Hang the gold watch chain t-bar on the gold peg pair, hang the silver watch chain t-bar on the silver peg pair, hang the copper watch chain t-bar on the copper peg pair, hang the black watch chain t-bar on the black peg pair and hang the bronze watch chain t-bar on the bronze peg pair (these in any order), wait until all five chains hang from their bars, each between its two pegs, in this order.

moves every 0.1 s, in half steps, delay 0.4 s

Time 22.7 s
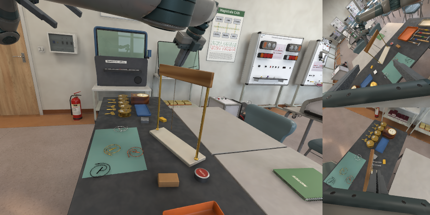C519 R517518437471586543582500557003e501474332 L409474420581559506475543414128e303486458

R497496498500500500514
R497496498500500500507
hold
hold
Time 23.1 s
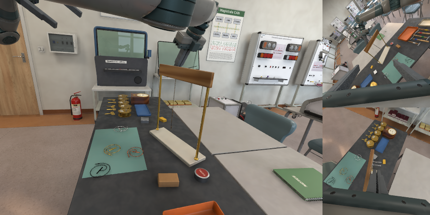C519 R517518437471586543582500557003e501474332 L409474420581559506475543414128e303486458

hold
R497494498
R497488498
R497474498
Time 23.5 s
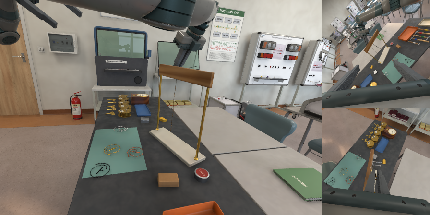C519 R517517437470586543582500557009e501474332 L409474420581559506475543414128e303486458

R497458498
R494438499
R490424497498498499500
R482414492497494498500
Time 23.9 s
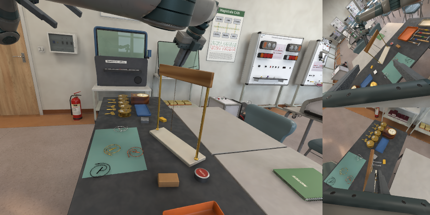C519 R517517437470586543582500557009e501473332 L409474420581559506475543414128e303486458

R470418485494488494500e493446517
R454434475491482492500e494454510
R439456466488474488505
R423482457485466486500
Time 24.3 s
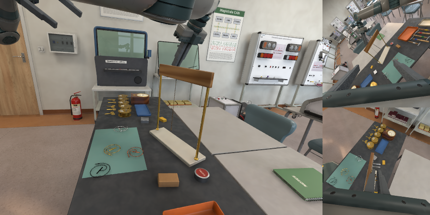C519 R516510437470586543582500557009e501470333 L409474420581559506475543414128e303486458

R413502451482460483500
R407524448482456480500
R409538449481454477500
R415556451481454477500
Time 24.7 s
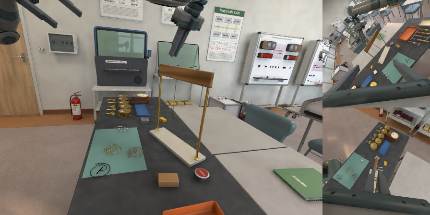C519 R511499435470588537577499564014e500463333 L409474420581559506475543414128e303486458

R423568453484454477500
R435580457485454475500
R443588459486452476500
R450596464487452474500e496528511
